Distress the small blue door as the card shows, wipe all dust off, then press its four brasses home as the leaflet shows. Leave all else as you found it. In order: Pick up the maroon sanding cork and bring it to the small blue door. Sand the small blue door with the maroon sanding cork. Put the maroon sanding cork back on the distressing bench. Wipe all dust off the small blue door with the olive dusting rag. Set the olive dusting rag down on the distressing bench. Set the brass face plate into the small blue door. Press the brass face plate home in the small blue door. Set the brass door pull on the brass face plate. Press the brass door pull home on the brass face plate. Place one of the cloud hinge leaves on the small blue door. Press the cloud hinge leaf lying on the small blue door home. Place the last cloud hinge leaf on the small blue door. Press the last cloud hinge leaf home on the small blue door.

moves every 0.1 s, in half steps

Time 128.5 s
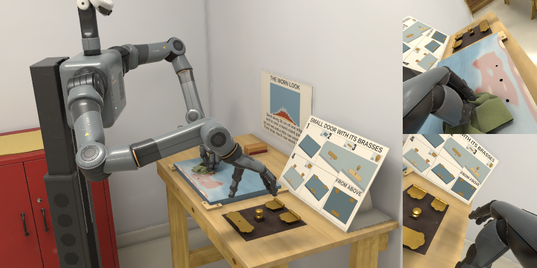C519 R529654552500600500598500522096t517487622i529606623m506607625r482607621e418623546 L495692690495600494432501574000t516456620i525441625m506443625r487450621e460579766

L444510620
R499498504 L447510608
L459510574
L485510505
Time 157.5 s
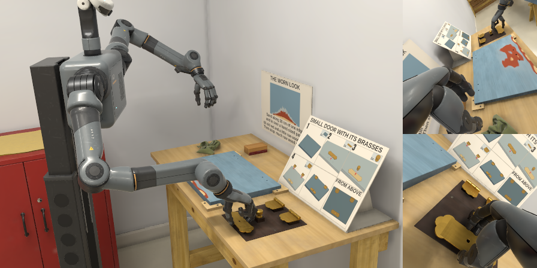C519 R522696585501600501592499538039t517519623i526575625m506575624r487540561e412640560 L493641756493600494433500574041t517482623i526425625m506425625r485425621e404557784

Rr500500497
R500494500
R500480500r500501498
R500458500
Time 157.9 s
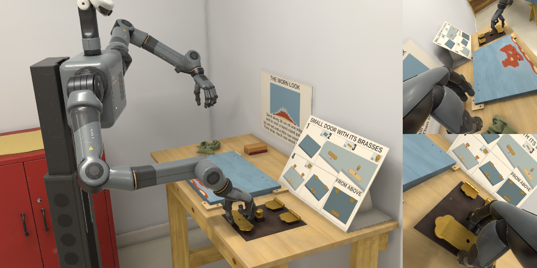C519 R522694585501600501592499538039t517519623i526575625m506575624r487541558e412639559 L493641756493600494433500574041t517482623i526425625m506425625r485425621e404557784

R499434502
R492430522r500501499
R480448554
R469472582500500500500
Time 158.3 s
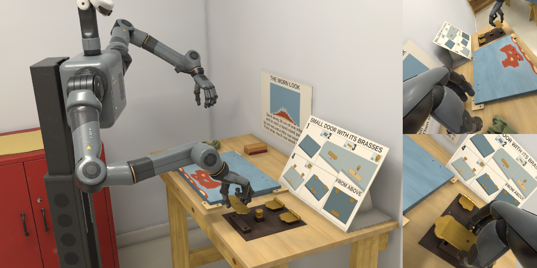C519 R519682593501600501593498538039t517519623i526575625m506575624r487542557e411638557 L493641756493600495433500574041t517482623i526425625m506425625r485425621e404557784

R463488597
R462498601
R462500601
R463500599
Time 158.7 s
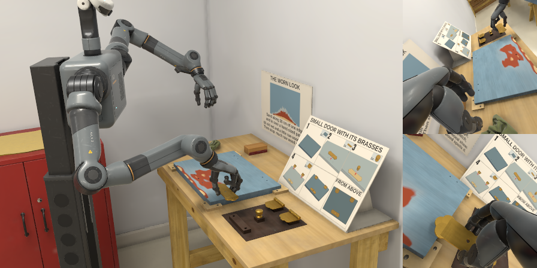C519 R510681614502600501593498538039t517519623i526575625m506575624r487542557e408643564 L493641756493600495433500574041t517482623i526425625m506425625r485425621e404557784

R462500601
R462500601
R462500601
R462500601
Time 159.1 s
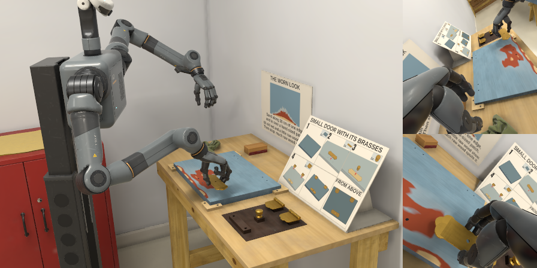C519 R502681636502600501593498538039t517519623i526575625m506575624r487542557e407649574 L493641756493600495433500574041t517482623i526425625m506425625r485425621e404557784

R462500601500498500500
R461500599
R460500600
R462500601
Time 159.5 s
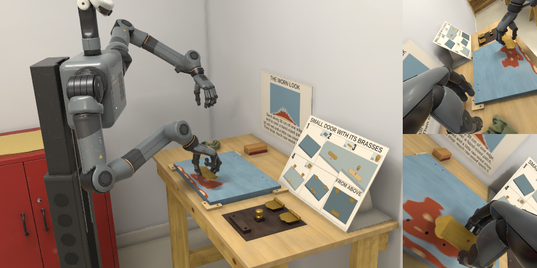C519 R493681657502600500592498538039t517519623i526575625m506575624r487542557e407653585 L493641756493600495433500574041t517482623i526425625m506425625r485425621e404557784

R463500599
R470498579
R484500537
R495500507
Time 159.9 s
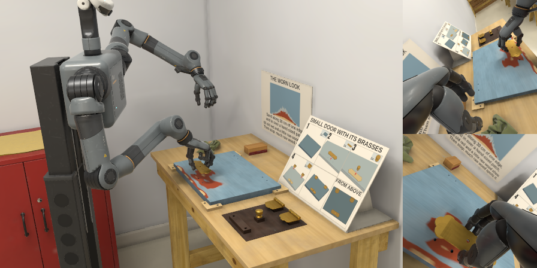C519 R488681670502600500592498538039t517519623i526575625m506575624r487542557e408655594 L493642757494600494433500574041t517482623i526425625m506425625r485425621e404557784

hold
hold
hold
R493520502
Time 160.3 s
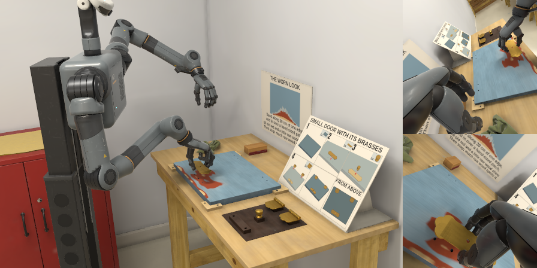C519 R488682670502600501592498538039t517519623i526575625m506575624r487542557e408655594 L493641756493600494433500574041t517482623i526425625m506425625r485425621e404557784

R487540501502500501500
R487546501
R492538499
R496528500
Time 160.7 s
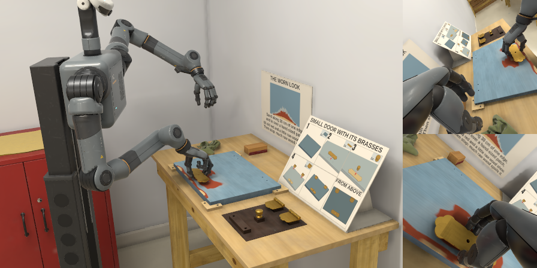C519 R486691670501600501592499538039t517519623i526575625m506575624r487542557e404655593 L493641756494600494433500574041t517482623i526425625m506425625r485425621e404557784

R497518501
hold
hold
Rt503515497r500501499
hold
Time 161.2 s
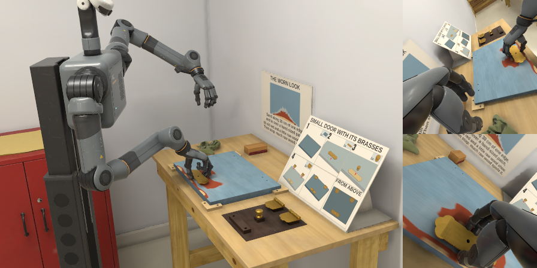C519 R486692670501600501592498538039t516519623i526574625m506575624r486543556e404655593 L493641756494600494433500574041t517482623i526425625m506425625r485425621e404557784

R500506500t502512498i500494499m500494498
Rt500504500i500498500m500498500r500499501
Rt499500500i500501500m500501500
Rt500499500i500501500m500501500
Rt500498500i500502500m500502500
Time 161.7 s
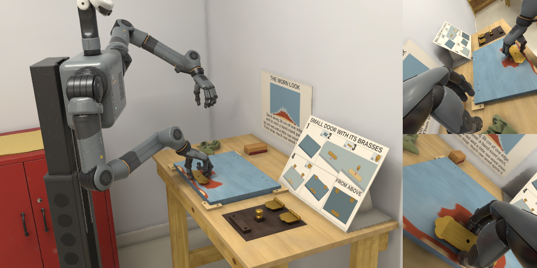C519 R486692670501600501592499538041t516518623i526576625m506576625r487542557e404656593 L493641756494600494433500574041t517482623i526425625m506425625r485425621e404557784

Rt500497500i500502500m500502500
Rt500493500i500505500m500505500r500500501
Rt501492500r500499505
Rt501492501r500498506
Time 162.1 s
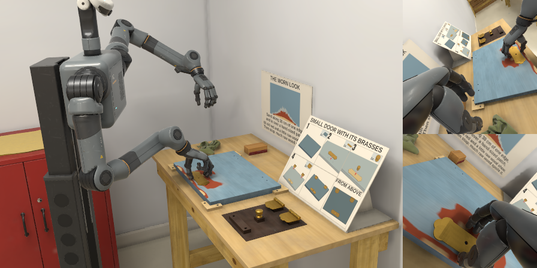C519 R486692670501600501592498538048t516516623i527580625m506580625r487542559e404656593 L493641756494600494433500574041t517482623i526425625m506425625r485425621e404557784

Rt501493501r500499506
R497504497t501493501r500500505
R497494497t501494500r500500503
R495486496r500500502
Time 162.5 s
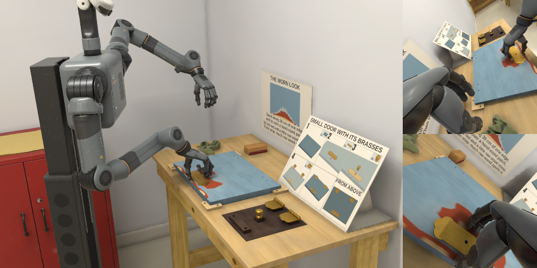C519 R486692670501600501592499538055t517509624i527581625m506581625r487540566e404656593 L493642756494600494433500574041t517482623i526425625m506425625r485425621e404557784

R487480495t500502500
R476486491t500504500
R470492489
R473498488
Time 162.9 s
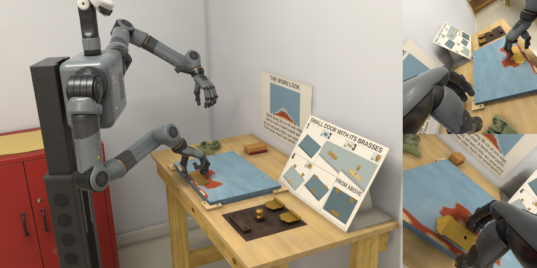C519 R482688668501600501592498538053t517511624i527581625m506581625r487540566e400655591 L493641756493600494433500574041t517482623i526425625m506425625r485425621e404557784

R483500494
hold
R500500500
hold
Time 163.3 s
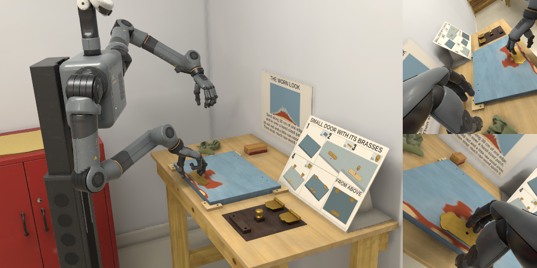C519 R480688667501600501592498538053t517512624i527581625m506581625r487540566e398655590 L493641756494600494433500574041t517482623i526425625m506425625r485425621e404557784

R499502497
R495510496
R491518495
R493524497
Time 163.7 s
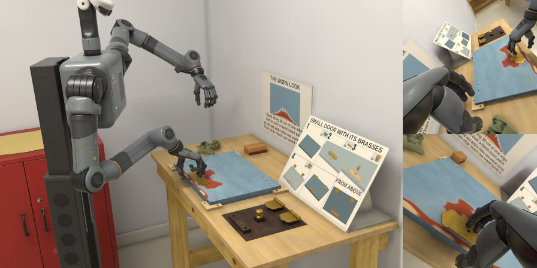C519 R479690667501600501592498538053t517512624i527581625m506581625r487540566e397655589 L493641756494600494433500574041t517482623i526425625m506425625r485425621e404557784

R496524499
R498518499
hold
hold
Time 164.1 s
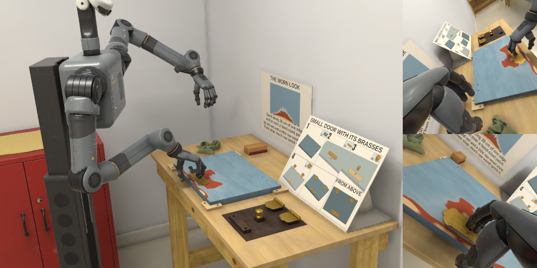C519 R479692667503600502592496538052t517512624i527580624m506581624r487540566e396655589 L493641756494600495433500574041t517482623i526425625m506425625r485425621e404557784

R511480483t500502500i500498500m500498501
R527448463t500505500i500496500m500496501
R553450439e535492468
R566480416t500504500i500498500
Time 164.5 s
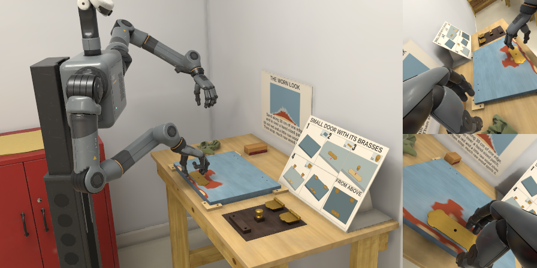C519 R484685660501600502592498538045t517516624i526577624m506577625r487540566e400654585 L493642757493600494433500574041t517482623i526425625m506425625r485425621e404557784

R575496402t500515498i499493499m500493498r500500498
R578500401t500502499i500499500m500498499r500500501
R577500403497500501500t499498500m500501500r500500501
R576500405r500500501
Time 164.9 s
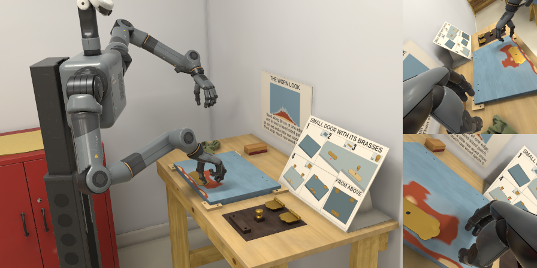C519 R501684639501600501592499539037t517521623i526574624m506574624r487540567e407650575 L493641756494600494433500574041t517482623i526425625m506425625r485425621e404557784

R576500405t500496501
R575500402i500501500
R575500402
R575500402
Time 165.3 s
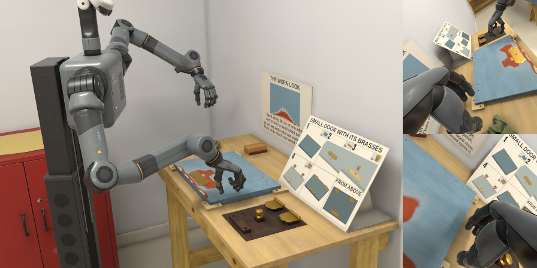C519 R517685619500600500592500539042t517517624i526576624m506576624r487540567e416644568 L493641756494600494433500574041t517482623i526425625m506425625r485425621e404557784

R574500404500502500500
R574500404
R577500403
R570500409
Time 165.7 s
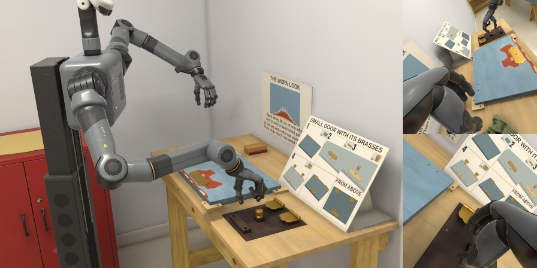C519 R531685601500600500592500538043t517517624i526576624m506576624r487540567e426638563 L493641756494600494433500574041t517482623i526425625m506425625r485425621e404557784

R543500441
R516500480
hold
hold
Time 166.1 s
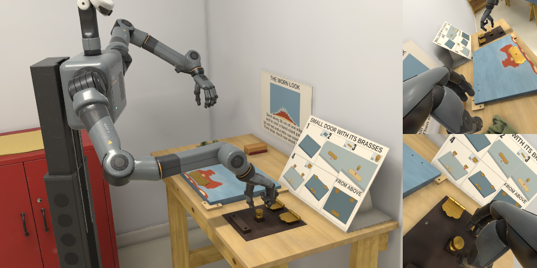C519 R540685591500600501592500538043t517517624i526576624m506576624r487540567e430635562 L493641756493600495433500574041t517482623i526425625m506425625r485425621e404557784

hold
hold
hold
R497502501
